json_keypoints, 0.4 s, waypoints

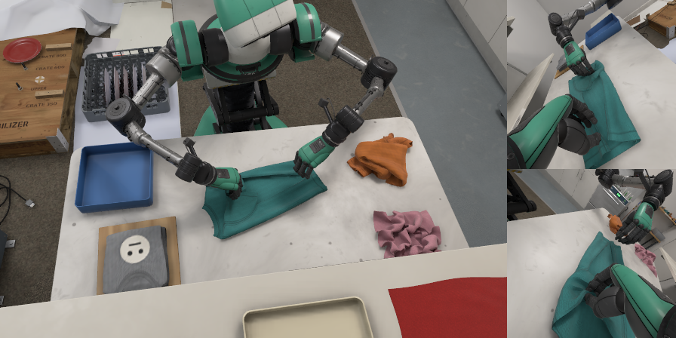R 575 -172 25, 1 0 -100, -5 100 0, 0, tips 18 46 121, 21 60 126, 4 53 124, -13 50 122, -28 53 109. L 580 80 70, 0 0 -100, -20 98 0, 16, tips 15 -31 124, 21 -62 126, 4 -62 126, -13 -62 122, -28 -64 110. Base. Camera 1168 -263 1093, -51 15 -85, 25 97 2
{"right": {"points": [574.5, -172.5, 145.3, 575.8, -182.2, 25.3, 574.8, -162.2, 25.4], "thumb": [17.7, 46.3, 121.3], "index": [21.1, 59.8, 126.4], "middle": [4.0, 52.9, 124.0], "ring": [-12.9, 50.4, 121.8], "little": [-27.8, 52.7, 109.0]}, "left": {"points": [580.3, 79.9, 190.1, 576.4, 97.5, 70.1, 583.7, 62.2, 70.1], "thumb": [15.1, -31.3, 124.4], "index": [20.6, -62.1, 125.7], "middle": [4.3, -62.4, 125.7], "ring": [-12.6, -62.5, 121.8], "little": [-27.8, -64.5, 109.6]}, "base": [0.0, 0.0, 0.000]}

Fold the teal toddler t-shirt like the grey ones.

{"right": {"points": [589.9, -173.3, 159.3, 591.4, -184.0, 39.4, 590.1, -164.1, 39.3], "thumb": [19.0, 68.0, 109.7], "index": [19.7, 38.4, 117.7], "middle": [4.1, 46.1, 121.0], "ring": [-12.9, 49.5, 121.8], "little": [-27.8, 51.7, 109.0]}, "left": {"points": [580.6, 80.1, 190.1, 576.7, 97.4, 70.1, 583.9, 62.6, 70.1], "thumb": [15.0, -31.2, 124.5], "middle": [4.3, -62.6, 125.7], "ring": [-12.6, -62.6, 121.8]}, "base": [0.0, -0.1, 0.000]}
